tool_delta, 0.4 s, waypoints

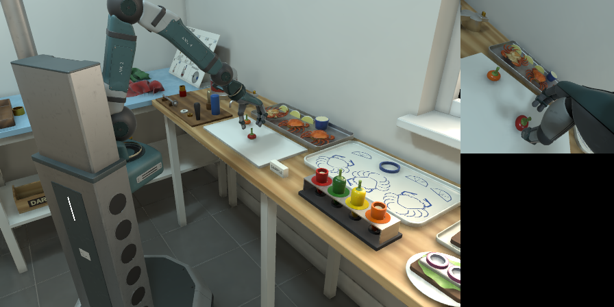R 57 533 1244, 0 100 0, 92 0 40, 46, tips 15 16 124, 24 77 125, 7 77 126. Base. Camera 605, -2 46 89, 100 4 0

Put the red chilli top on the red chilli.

R501500507500500500493t500507500i499495500m500494500 B500500500
